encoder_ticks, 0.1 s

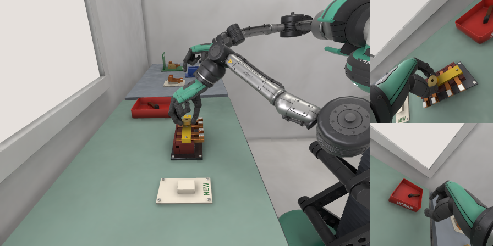R joints 76 83 -69 119 32 -51 67, 580 -355 163, 42 -6 -91, 89 -16 42, 16, tips 15 25 124, 15 68 126, 7 43 74, -10 40 66, -21 39 60. L joints 66 5 -53 81 19 -87 50, 606 -51 80, 0 -3 -100, -100 3 0, 25, tips 14 -26 125, 23 -66 126, 6 -65 125, -10 -43 56, -22 -42 51. Torso joints 206. Base. Camera 605 601 378, 1 -90 -43, -100 1 -5
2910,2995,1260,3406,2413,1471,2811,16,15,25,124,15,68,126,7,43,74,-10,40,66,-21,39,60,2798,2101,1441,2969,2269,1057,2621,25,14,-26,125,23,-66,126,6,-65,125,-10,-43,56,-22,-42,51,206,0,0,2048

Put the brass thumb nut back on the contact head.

2910,2995,1260,3406,2413,1471,2811,16,15,25,124,15,69,126,7,43,73,-10,40,65,-22,39,60,2798,2101,1440,2968,2268,1057,2622,29,14,-23,125,23,-68,126,6,-68,125,-10,-42,56,-21,-41,51,206,0,0,2048
